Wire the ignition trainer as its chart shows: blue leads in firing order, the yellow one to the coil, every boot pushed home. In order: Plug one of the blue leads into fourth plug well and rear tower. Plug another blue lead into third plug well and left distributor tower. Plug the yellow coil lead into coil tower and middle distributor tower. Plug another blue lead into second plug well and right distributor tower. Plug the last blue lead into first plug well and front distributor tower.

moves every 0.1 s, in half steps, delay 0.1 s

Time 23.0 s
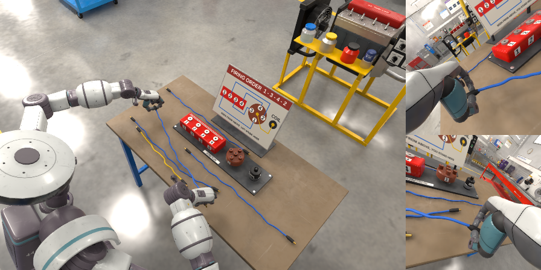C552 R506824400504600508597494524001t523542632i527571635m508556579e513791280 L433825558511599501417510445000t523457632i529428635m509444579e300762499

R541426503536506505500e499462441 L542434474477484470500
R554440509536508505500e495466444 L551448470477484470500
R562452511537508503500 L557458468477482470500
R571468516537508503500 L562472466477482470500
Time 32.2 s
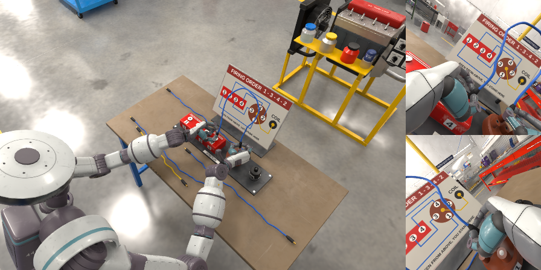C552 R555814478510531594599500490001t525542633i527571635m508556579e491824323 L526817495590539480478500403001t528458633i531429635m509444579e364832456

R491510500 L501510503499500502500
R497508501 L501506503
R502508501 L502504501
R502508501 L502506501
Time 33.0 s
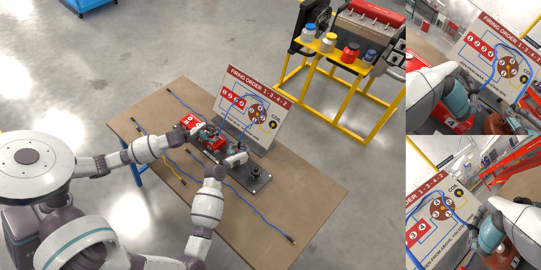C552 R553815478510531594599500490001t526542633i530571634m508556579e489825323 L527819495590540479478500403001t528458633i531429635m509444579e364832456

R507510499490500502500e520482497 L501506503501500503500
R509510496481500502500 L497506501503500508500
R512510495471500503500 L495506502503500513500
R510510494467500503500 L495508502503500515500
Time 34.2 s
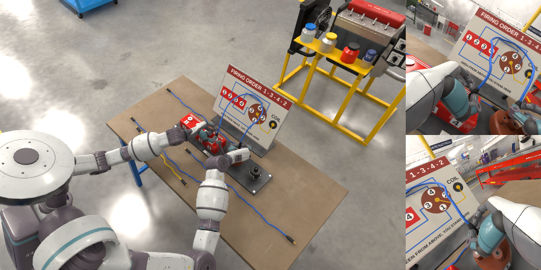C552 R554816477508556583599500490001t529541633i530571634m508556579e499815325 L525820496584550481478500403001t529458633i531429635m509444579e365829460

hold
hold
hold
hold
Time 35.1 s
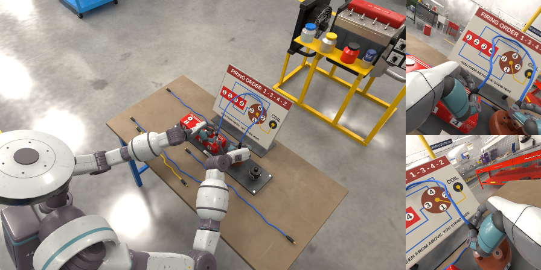C552 R554816477508556582599500490001t528541633i530571634m508556579e500814325 L525820496584550481478500403001t529458633i531429635m509444579e365829460

R506500496512500499500
R504502497514500498500
R504504497514500498500
hold
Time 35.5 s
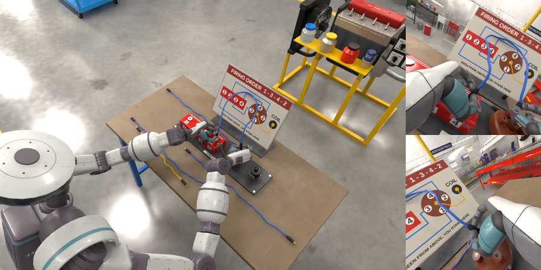C552 R556816476509550586599500490001t525542633i530571634m508556579e499816323 L525820496584550481477500403001t529458633i531429635m509444579e365829460

hold
hold
hold
hold
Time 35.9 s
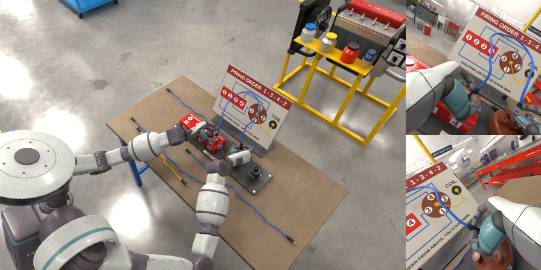C552 R556816476509548587599500490001t525542633i530571634m508556579e498817322 L525820496584550481478500403001t529458633i531429635m509444579e365829460

hold
hold
hold
R499494502
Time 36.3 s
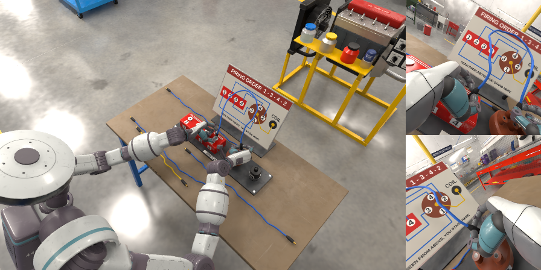C552 R556816476509548587599500490001t525542633i530571634m508556579e498817322 L525820496584550481478500403001t529458633i531429635m509444579e365829460

R498490504504500500500
R495490506512500499500t503517491i500485492
R492498507517500497500
R492500507519500498500
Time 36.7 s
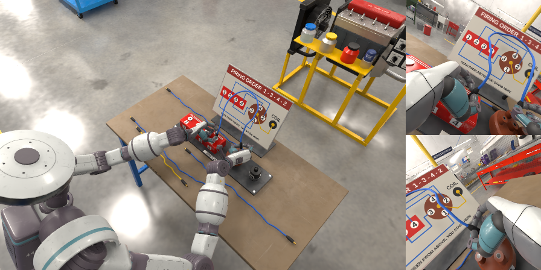C552 R555815477509544590599500490001t525542633i530571634m508556579e497818323 L525820496584550481478500403001t529458633i531429635m509444579e365829460

R494500508517500497500
hold
hold
hold
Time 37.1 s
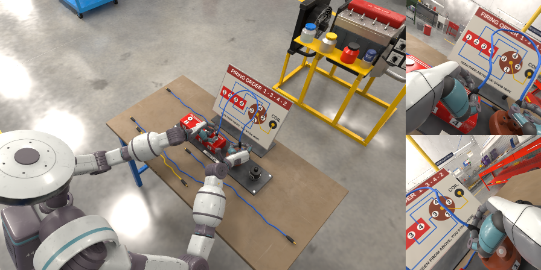C552 R554814478509535593599500490001t524542633i530571634m508556579e492822323 L525820496584550481478500403001t529458633i531429635m509444579e365829460

hold
hold
hold
Lt501484492i499516491
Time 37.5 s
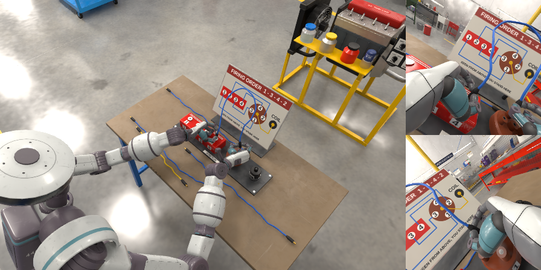C552 R554814478510535593599500490001t524542633i530571634m508556579e492822323 L525820496584550481478500403001t529458633i531429635m509444579e365829460

hold
hold
Li493516490
Rt504517491
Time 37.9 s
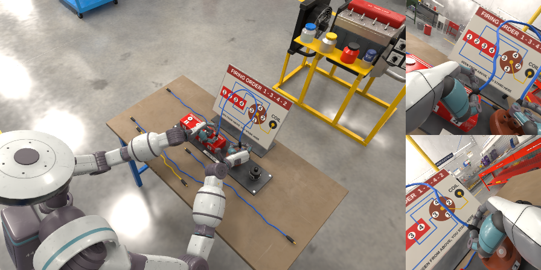C552 R554814478510535593599500490001t524542633i530571634m508556579e492823323 L525820495584550481478500403001t529459633i538431634m509444579e364829459

hold
Lt503483492i500515491
hold
Li502514492
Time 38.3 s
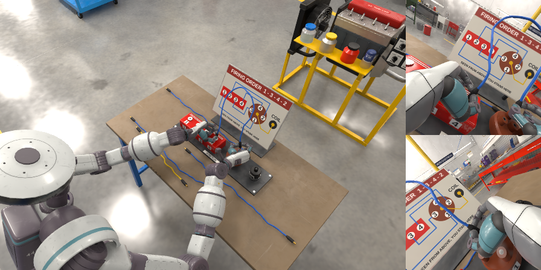C552 R554814478510535593599500490001t525542633i530571634m508556579e492822323 L526820496584550481478500403001t528458633i528429635m509444579e365829460

hold
hold
hold
hold
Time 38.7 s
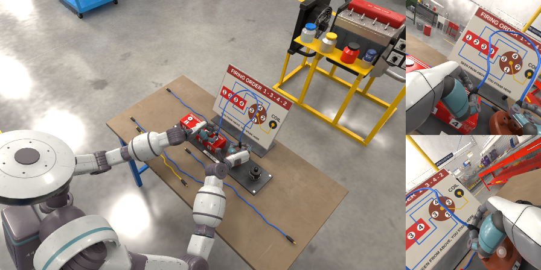C552 R554814478510535593599500490001t525542633i530571634m508556579e492822323 L526820496584550481477500403001t528457633i527428635m509444579e365829460

hold
hold
hold
Lt501484492i503515491
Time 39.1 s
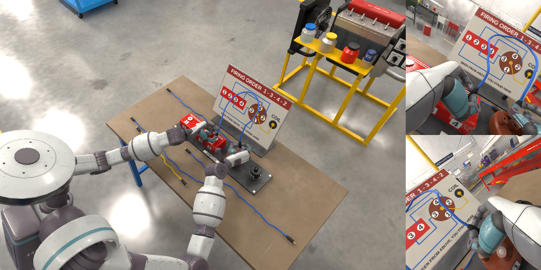C552 R554814478510535593599500490001t525542633i530571634m508556579e492822323 L526820496584550481477500403001t528457633i527428635m509444579e365829460

hold
hold
hold
Rt505517491i500485492
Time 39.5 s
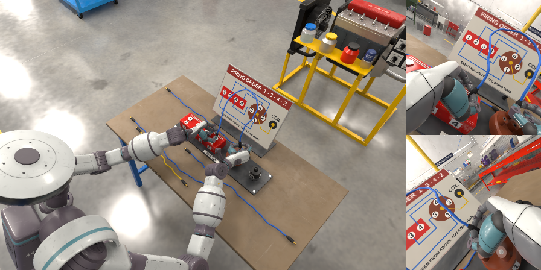C552 R554814478510535593599500490001t525542633i530571634m508556579e492822323 L526820496584550481477500403001t527457633i527428635m509444579e365829460

hold
hold
Ri502486493
hold
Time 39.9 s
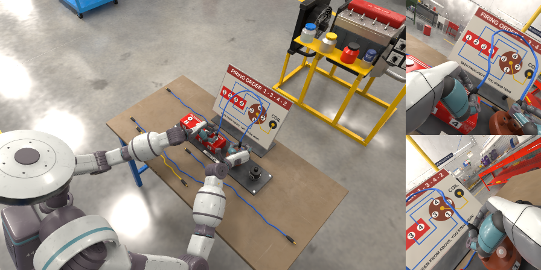C552 R554814478510535593599500490001t528542633i527571635m508556579e492822323 L526820496584550481477500403001t527457633i527428635m509444579e365829460

hold
hold
hold
hold
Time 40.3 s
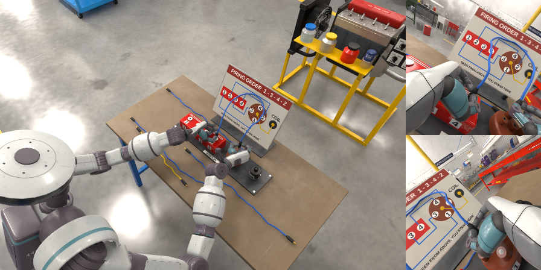C552 R554814478510535593599500490001t528542633i527571635m508556579e492822323 L526820496584550481477500403001t527457633i527428635m509444579e365829460

Rt501517491 Lt500485492i503516491
hold
hold
hold
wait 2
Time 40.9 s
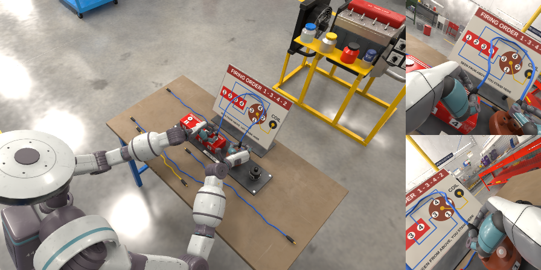C552 R554814478510535593599500490001t528542633i527571635m508556579e492822323 L526820496584550481477500403001t527457633i527428635m509444579e365829460

hold
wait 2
Rt500517492i503485492
hold
hold
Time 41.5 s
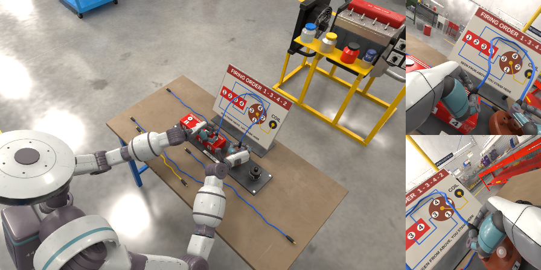C552 R554814478510535593599500490001t527542633i527571635m508556579e492822323 L526820496584550481478500403001t527457633i527428635m509444579e365829460

hold
Lt499485492i503516490
hold
hold
